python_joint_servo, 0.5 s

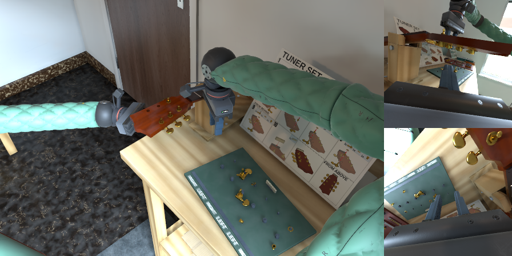R joints 122 26 -116 102 -64 75 112, 744 -20 996, 0 0 -100, 73 69 1, 31. L joints 77 62 -91 107 17 45 -117, 732 168 938, 6 -98 19, -100 -6 0, 0. Torso joints 517. Base. Camera 73 -296 1719, 62 33 -71, 46 -89 -1
right.servo_j([2.128, 0.459, -2.024, 1.778, -1.117, 1.303, 1.960])
right.gripper.move(0.031)
left.servo_j([1.336, 1.078, -1.594, 1.873, 0.297, 0.790, -2.050])
left.gripper.move(0.000)
torso.move(0.517)
base.move(0.000, 0.000, 0.000)

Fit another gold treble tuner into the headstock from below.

right.servo_j([2.004, 0.615, -2.069, 1.828, -1.279, 1.261, 1.381])
left.servo_j([1.333, 1.082, -1.595, 1.877, 0.297, 0.793, -2.053])
